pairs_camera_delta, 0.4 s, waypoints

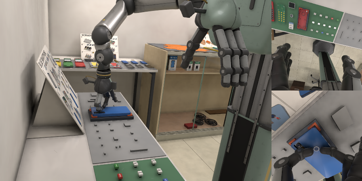R -145 82 989, -8 94 33, 26 -30 92, 14, tips 0 -17 129, 23 102 129, 0 15 131, -23 101 131. L 154 -46 491, -9 95 30, -44 -31 84, 126, tips 0 76 145, 23 -74 147, 0 -74 147, -23 -74 147. Base. Camera 1282, 9 -95 -30

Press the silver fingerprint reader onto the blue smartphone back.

R: position x=+1 y=-7 z=-2 grip=+1 thumb thumb_x=+0 thumb_y=+0 thumb_z=+0 index index_x=+0 index_y=+0 index_z=+1 middle middle_x=+0 middle_y=-1 middle_z=+0 ring ring_x=+0 ring_y=+2 ring_z=-2 | L: position x=+0 y=+0 z=+1 rotation rx=+0.0 ry=+0.0 rz=+0.1 | base forward=+0 left=+0 turn_left=+0.0
